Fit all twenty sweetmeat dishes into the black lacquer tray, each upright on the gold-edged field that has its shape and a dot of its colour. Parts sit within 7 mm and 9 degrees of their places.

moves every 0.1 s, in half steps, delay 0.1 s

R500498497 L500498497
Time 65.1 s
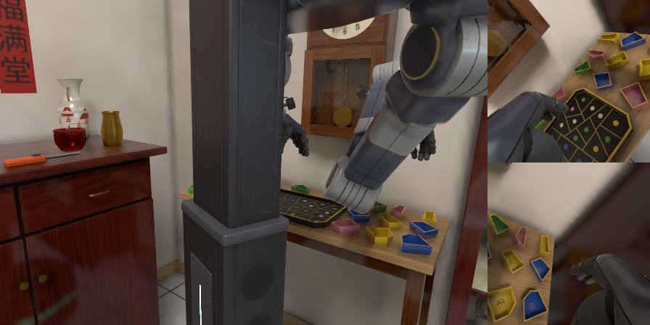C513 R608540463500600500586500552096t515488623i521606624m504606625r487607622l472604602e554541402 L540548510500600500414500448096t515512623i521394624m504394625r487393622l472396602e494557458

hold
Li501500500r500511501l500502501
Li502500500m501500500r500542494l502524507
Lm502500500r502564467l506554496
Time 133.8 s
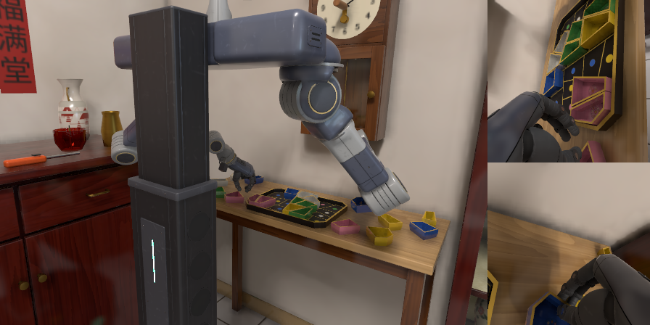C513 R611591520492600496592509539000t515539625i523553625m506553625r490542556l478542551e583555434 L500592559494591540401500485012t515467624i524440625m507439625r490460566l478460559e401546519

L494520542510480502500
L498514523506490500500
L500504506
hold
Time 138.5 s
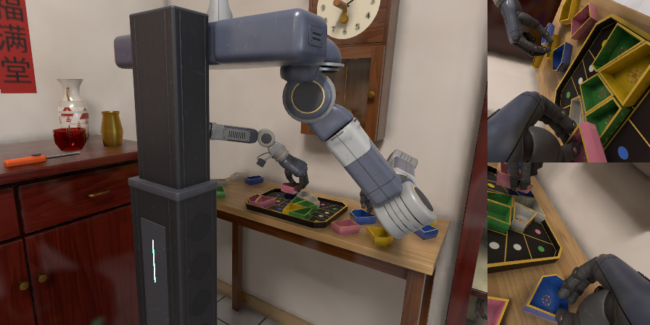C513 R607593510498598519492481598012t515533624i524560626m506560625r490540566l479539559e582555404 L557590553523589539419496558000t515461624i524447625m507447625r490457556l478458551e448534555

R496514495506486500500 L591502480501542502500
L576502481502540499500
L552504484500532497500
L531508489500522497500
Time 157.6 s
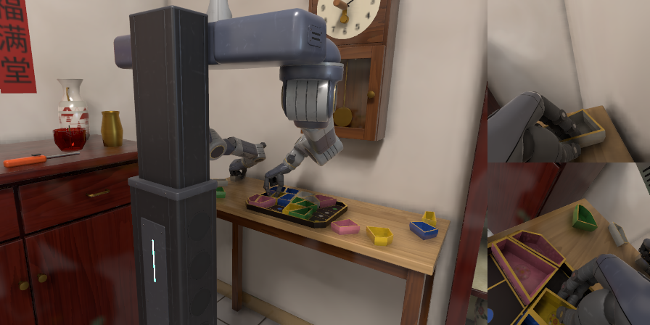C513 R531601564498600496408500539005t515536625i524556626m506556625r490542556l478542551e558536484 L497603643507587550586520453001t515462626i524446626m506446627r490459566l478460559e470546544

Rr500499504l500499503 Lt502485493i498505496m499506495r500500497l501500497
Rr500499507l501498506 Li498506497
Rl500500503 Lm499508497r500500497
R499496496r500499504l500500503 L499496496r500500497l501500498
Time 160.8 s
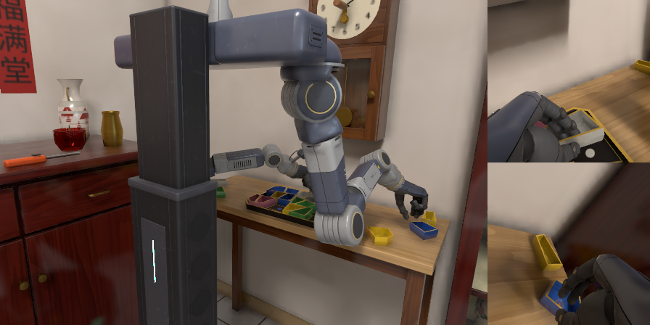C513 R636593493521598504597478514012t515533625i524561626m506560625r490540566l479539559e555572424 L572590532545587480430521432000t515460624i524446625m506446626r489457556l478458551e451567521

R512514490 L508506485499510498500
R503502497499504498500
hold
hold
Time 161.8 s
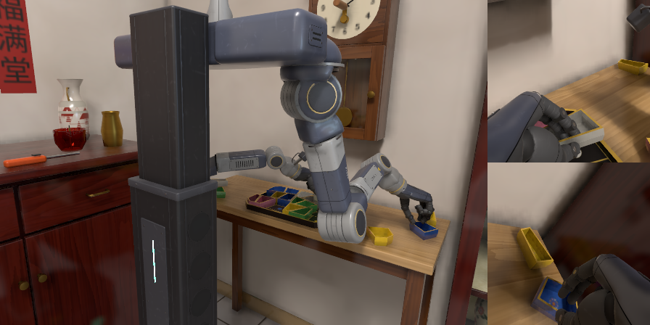C513 R639596491523597501597477505012t515533625i524561626m506560625r490540566l479539559e557571426 L573592529544587476426520436000t515460624i524446625m506446626r489457556l478458551e453565524

hold
R499502496501500502500 L497506497505508496500
R500508494501502502500 L498514494506512495500
R500512497 L497518497505508496500
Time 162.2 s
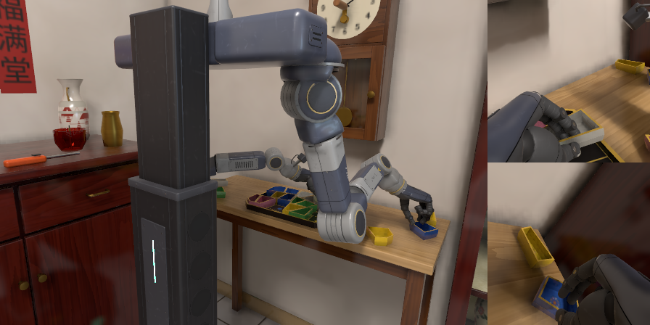C513 R639597491522597501597478505012t515533625i524561626m506560625r490540566l479539559e557571426 L573593529544586476424523440000t515460624i524446625m506446626r489457556l478458551e452565524

R499516498 L499520498
R499518498 L499522498
R499518498 L500526497
R497514500 L500526497
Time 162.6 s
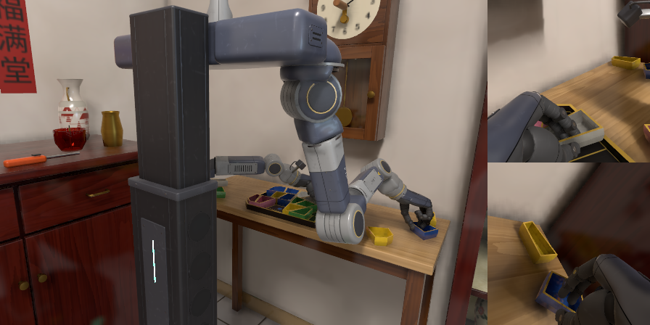C513 R639601491522597501597478504012t515533625i524561626m506560625r490540566l479539559e556571425 L574598529545586476422524442000t515460624i524446625m506446626r489457556l478458551e451566523

R497510500t500505500i500495500m500496500 L500522500t501490496i499505498m500505497
Ri500494500m500495500 L498512501t500496499i500502499m500502499
R499500498t500505500i500494500 Lt500501500i500499500m500499500
Rt500505500i500493500m500495500 Lt500502500i500498500m500498500
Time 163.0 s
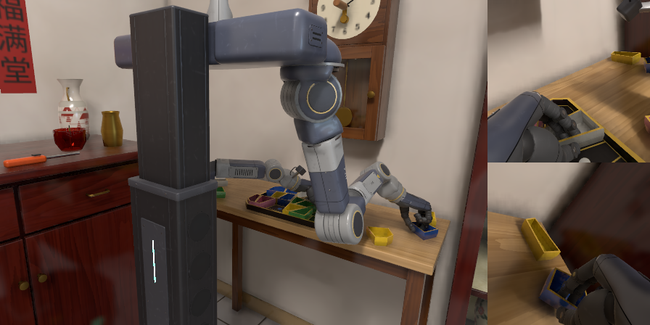C513 R639603491522597501597478504004t515537625i524556626m506556625r490540566l479539559e556571425 L574602529545586476422525442000t515461624i524446625m506446625r489457556l478458551e451566522

Rt500505500m500495500 Lt500503500i500497500m500496500
Rt500502499i499497499m500499500 Lt500504500i500496500m500496500
Rt500507497i498495497m500498498r500500499 Lt500504500i500496500m500495500r500502504l501502503
Rt501513495i498494497m500496497r500500497l500500497 Lr500501503l500501503
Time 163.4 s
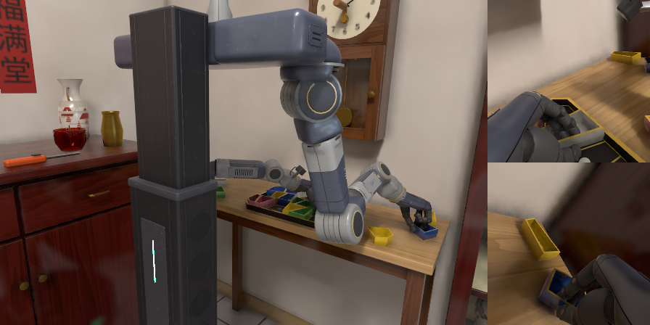C513 R639602491522597501597478504001t515538625i524553626m506554626r490540566l479539559e556571425 L574602529545586476422525442008t515465624i524442625m506442626r489457556l478458551e451566522

Rt502517494i499494497m500495497 Lr500502507l500501504
Ri499496498r500500497l501500497 Lr500500504l500501502
R499498498i499496498r500500497l501501498 L499496498r500500504l501502504
R499486498i499496497l501501498 L499488498r500500502
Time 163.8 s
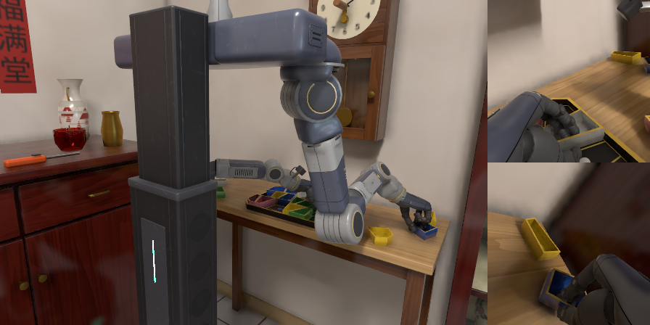C513 R639603491522597501597478504000t515538625i524551626m507553625r490540563l479539556e556571425 L574602529545586476422524442012t515467624i524440625m506439625r490459562l478460555e451566522

R499472498r500500497l500500498 L499476498r500500502l501501503e502494511
R499458498500500500500r500500497l500500498 L497466500r500500502e502492514
R496452501 L496464501501498502500r500500502l500500502e502494511
R482454507500496500500t502514495i498492498m499493497r500501497l500501498 L485468510501492502500r500501501
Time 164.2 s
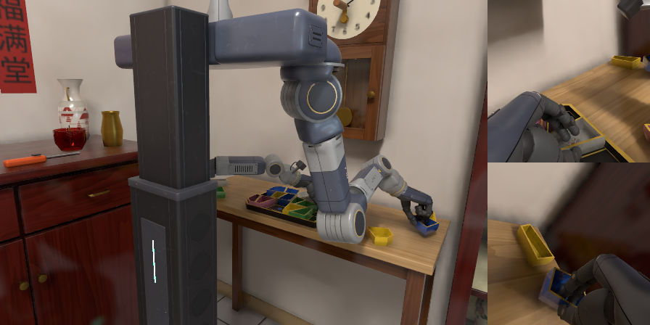C513 R639596491522598501597478504000t515540624i524553625m507555625r491540559l479540554e557571426 L574597529545586477423524442012t515467624i524440625m506439625r490459565l479461559e451566524

R466462513500492500500 L472478519503488503500r500501501
R443474520500488500500 L451486535505482503500
R423482530500484497500i497492497r499501499l500501499 L434490549508474506500
R407490539500482497500 L421494561507470508500e464520444
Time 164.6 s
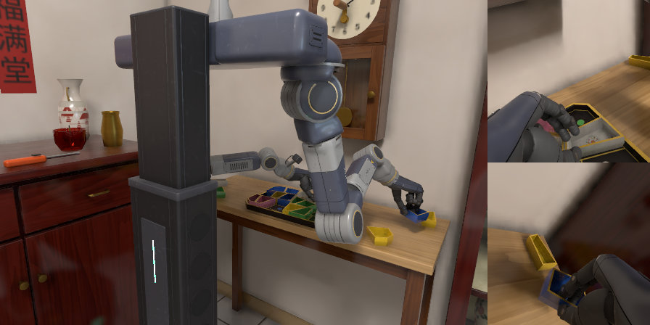C513 R630589495522598503597478511000t515540624i524553626m506555625r491541557l479541552e556571426 L566593536545588485429525434012t515467624i524440625m506439625r490460566l478461560e448568519

R396496542500480500500 L411498569508470509500e466516442
R394498542500480500500t503514495r500501499 L410498573506470510500e475514437
R392500543500482500500 L410498573506468510500e486512438
R392500543500482500500 L408500571506468510500e493508446
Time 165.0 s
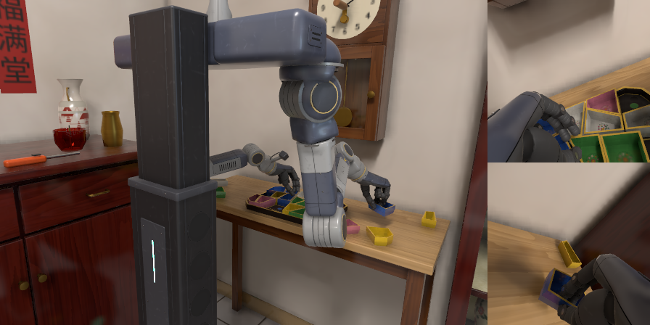C513 R607588504522597506594477525000t515540624i523553626m506555625r490542556l478542551e547573425 L547592552541591499445524420012t515467624i524440625m506439625r490460566l478461560e441572505

R394498542502480499500 L408500571506470510500e496506459
R395498544502480499500 L408500571505470512500e496502474
R392500543500482500500 L408500571505468512500e496500490
R393500545500482500500 L410500573504468510500
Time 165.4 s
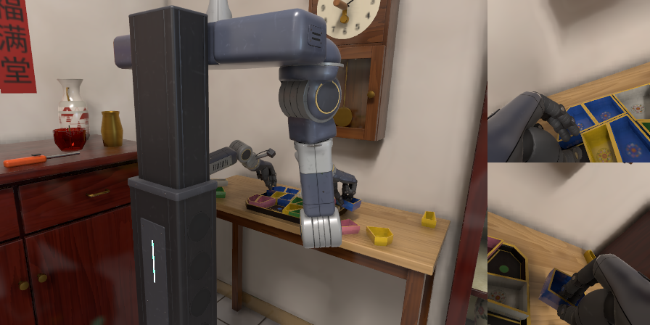C513 R583588514522597510589476538000t515540624i523553626m506555625r490542556l478542551e545574425 L527592569532594512464524410012t515467624i524440625m506439625r490460566l478461560e439573495

R395500544500480500500 L410500573502468511500
R394498542500480500500 L411500572502468511500
R394498542500480500500e527486553 L411498572502468511500e479490540
R394500542502480499500e524482561 L410498573501470513500e474486549
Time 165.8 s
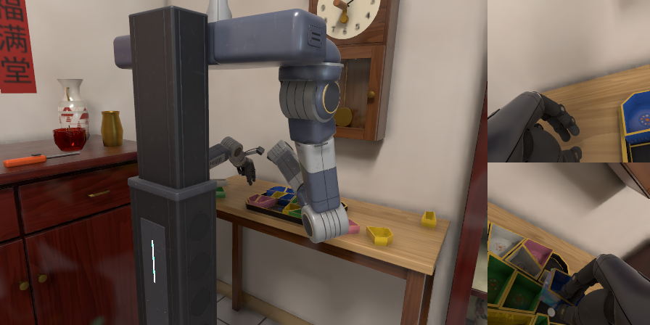C513 R559589525521597513582476551000t515540624i523553626m506554625r490542556l478542551e549573432 L506592586520596520485523404012t515467624i524440625m506439625r490460566l478461560e437573497

R396500542502482499500 L411498574501470513500e476484552
R405500537501482502500 L413498573499468511500e479482552
R418502531501482502500 L414498572499468511500e481478554
R443508520500486500500 L423500564499470511500e486478551
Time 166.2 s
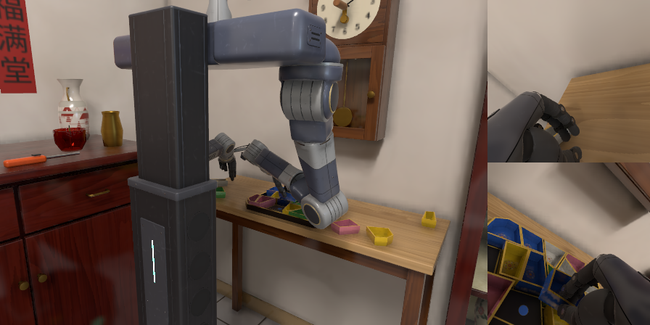C513 R537589534520597516574474562000t515540624i523553626m506554625r490542556l478542551e552569446 L486592603506597523506522403012t515467624i524440625m506439625r490460566l478461560e432569508

R465510512500492500500 L434504555501472510500e492480546
R485506505501496502500 L455514539499480508500
L473520524500488506500
L487514509500494503500
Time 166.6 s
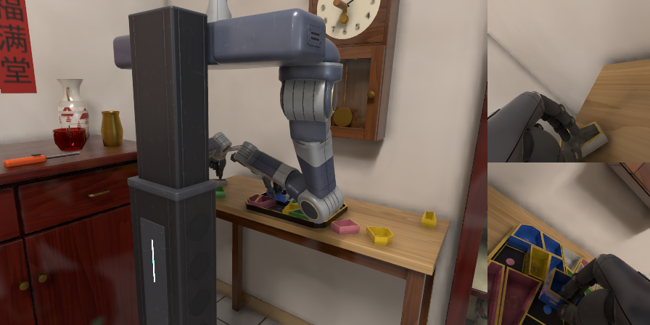C513 R531591537519597517571474566000t515540624i523553626m506554625r490542556l478542551e551567451 L473595614496598522522522405012t515467624i524440625m506439625r490460566l478461560e430565518

hold
hold
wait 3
R502498496 L502498496
L503496495
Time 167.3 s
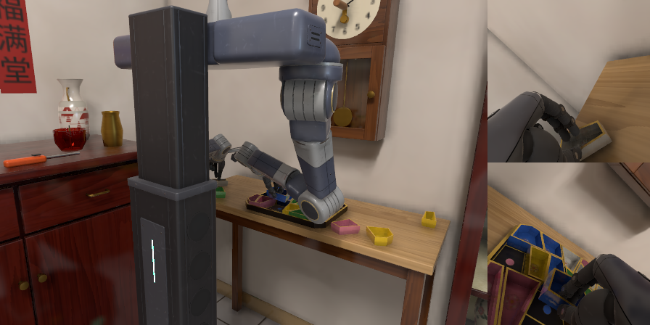C513 R531591537519597518571474566000t515540624i523553626m506554625r490542556l478542551e551567451 L472596615495598522524522405012t515467624i524440625m506439625r490460566l478461560e430565518

R502498496
hold
hold
hold
R496506495497504497500 L497504497501498502500
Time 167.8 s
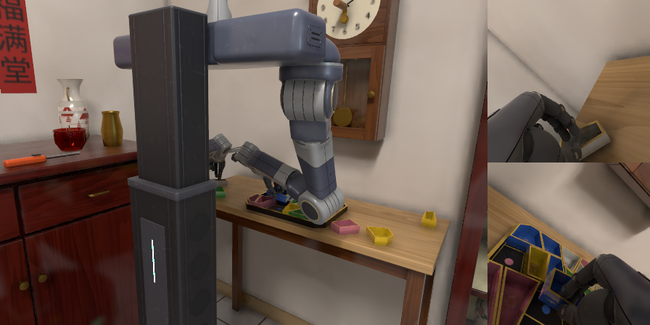C513 R531591537519597518571474566000t515540624i523553626m506554625r490542556l478542551e551567450 L472596615495598522523522405012t515467624i524440625m506439625r490460566l478461560e430565518

R493516495496506495500 L497510497
R496520495 L500514497
R499520496502502499500 L500514497
R503524497 L500516497
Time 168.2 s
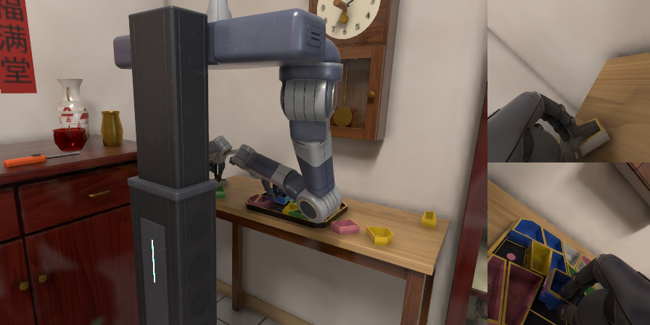C513 R530594536521597515572474565000t515540624i523553626m506554625r490542556l478542551e550567452 L472598615494597522524523406012t515467624i524440625m506439625r490460566l478461560e431565518

R502526499 L500518497
R503526500 L500514497
R501522502t502510496i499494497m499495497r500501500 L500508497t500496500i500504500m500505500
R503512500500500500500t501503499i500498499m500498499 L500504497t500495500
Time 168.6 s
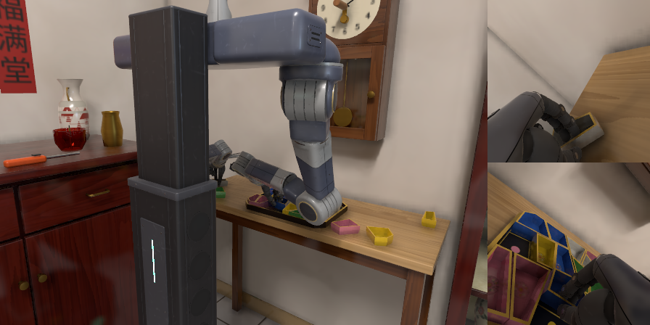C513 R531600536521596516572474564000t515540624i523553626m506554625r490542556l478542551e549568450 L472602615494597522524523406012t515467624i524440625m506439625r490460566l478461560e432566517

Rt500499500i500501500m500501500r500499500 L500500497t500495500i500505500m500506500
Rt500498500i500502500m500502500r500499500 Lt500495500i500505500m500506500
Rt500497500i500503500m500504500 Lt500495500i500505500m500506500
Rt500496500i500504500m500505500 Lt500499500m500501499
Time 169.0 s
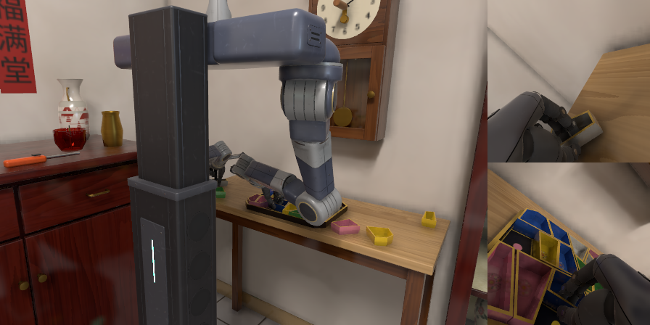C513 R531601537521596516572474564002t515538624i524555626m506556625r490542556l478542551e549568450 L472603615494597522524523406002t515462625i524445625m506445626r490460566l478461560e432566516

Rt500495500i500506500r500500503l500499501 Lt501494498i499502499m500503498r500500499l501500499
Rt500497500r500499504l501498505 Lt501488495i498504498m499505496r500500497l501500497
Rr500499507l500499504 Lt502484493i498505497m499507496
Ri500501500l500499503 Lt502486494r500500497
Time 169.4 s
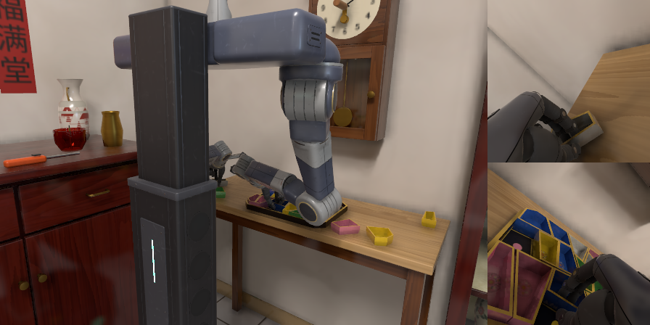C513 R531601537521596516572474564012t515533624i524560626m506560625r490541559l478541553e549568450 L472603615494597522524523406000t515461625i524446626m507446626r490460565l479461559e432566516

R500496497r500499504l500500502 L500494497t502486495i498507497m500507497r500500497l501499497
R500488497i500499499r500500502 L500484497
R500478497r500500502l500500502 L500472497r500500497
R500470497 L500458497r500499497l500500498
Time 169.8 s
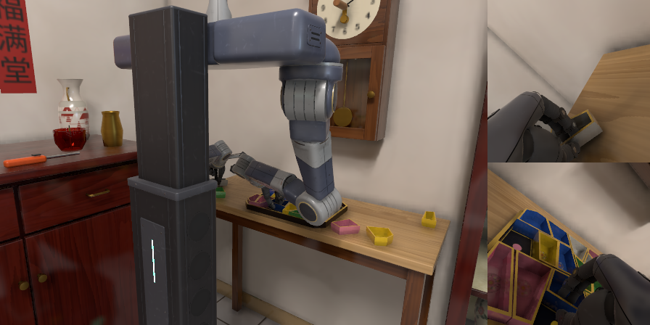C513 R531600537521596516572474564013t515533624i524561626m506561625r490540564l478540557e549568450 L472602615494597522524523406000t515460624i523446625m507446625r490460561l479460555e432566516

R503466497l500500502 L502450496e490490516
R512470492501504502500r500500501 L511454488500504500500t501486495r500499497l500500498e491492511
R525480483500510503500 L523464475500508500500e497498500
R545488472500518506500l501499501 L540474457500514500500e502506487
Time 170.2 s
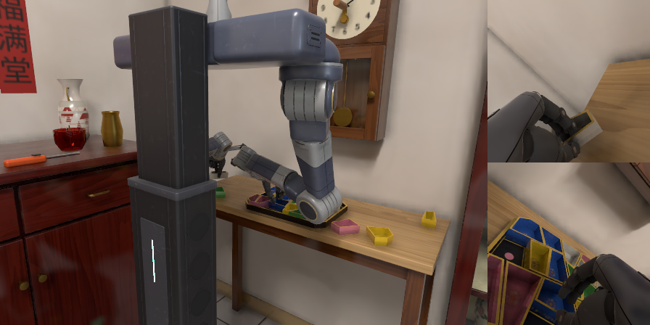C513 R532594536521596516573474563012t515533624i524560625m506561625r490540566l478540559e550567451 L473593614494597522523523405000t515460624i523446625m507447625r490459559l479460553e430565519

R563490466501522507500 L553482446500518500500r500499498l500499499e507512478
R582494463502524509500 L566490432500520500500e512516474
R593498461502526509500 L575496425500522500500e516516473
R598500463502526506500 L576498423500522500500i499507498r499498499l500499499e519514473
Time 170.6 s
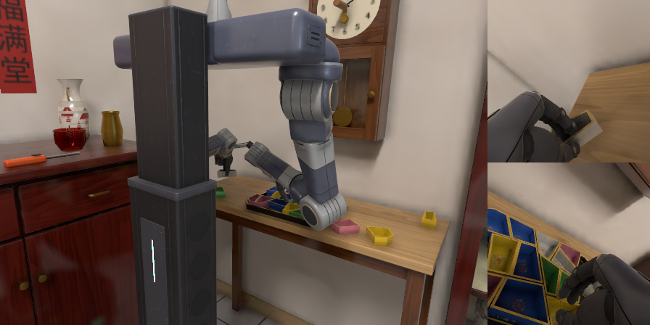C513 R545592530518597513583478551012t515533624i524560625m506561625r490540566l479539560e551570443 L484589603497597523511523403000t515460624i523446625m507446625r490458556l478459552e432567514

R600500466502526506500 L578498422500522500500e519512476
R602500468504526507500 L578500422500520500500e520510480
R601498470504526507500 L578500425500520500500e519508489
R603498472504526507500 L578498425499522498500e517506496
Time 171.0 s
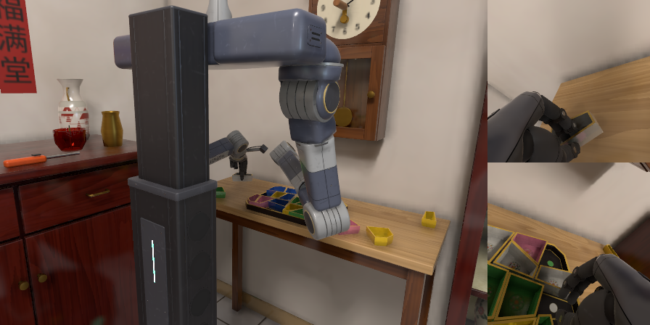C513 R567592522515598512593482533012t515533624i524560625m506561625r490540566l479539560e550572434 L502589586501597523495523403000t515461624i524446625m507446625r489457556l478458551e436570508

R607498474505524506500 L576498423499522498500e517502501
R608500475505524506500 L576500423500522500500e519500510
R608500478505526506500 L578500422498522501500e524498519
R611498481504526505500 L576498423500522500500e526496527
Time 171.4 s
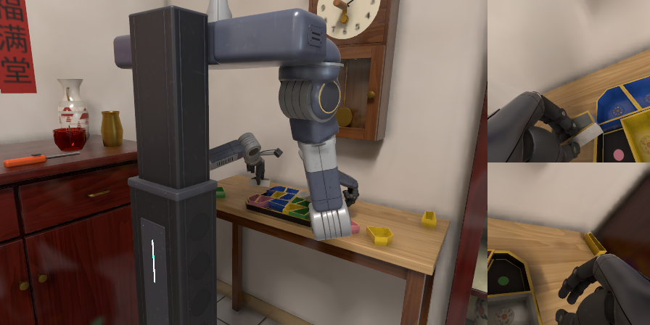C513 R591592517511599513598487514012t515533624i524560625m506561625r490540566l479539560e553572432 L519589569505597522479523405000t515461624i524446625m507446625r489457556l478458551e440571508

R612498482505526503500 L576498423500522500500e530492532
R612498485507526505500 L576500423499522498500e540490537
R613498487507526505500 L576500423499520498500e547488539
R614498488507526505500 L575498425500520500500e554486538
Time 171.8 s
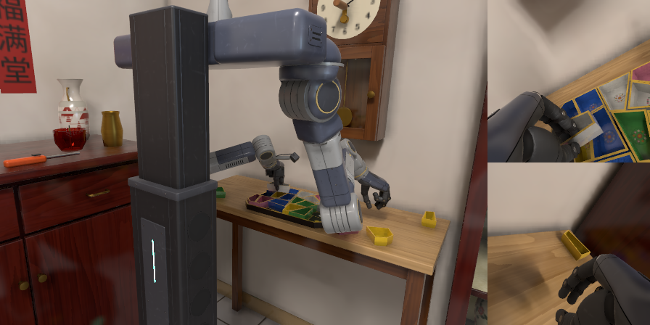C513 R616592513510598515599491493012t515533624i524560625m506561625r490540566l479539560e561568436 L537589552508598521463522410000t515461624i524446625m507446625r489457556l478458551e447570514

R618498490507526505500 L576498423500522500500e560482533
R618498493508524503500 L576498423500522500500e565482529
R617498494508526503500 L575498425499522498500e567480522
R608500499507524502500 L567500431499522498500e560480514
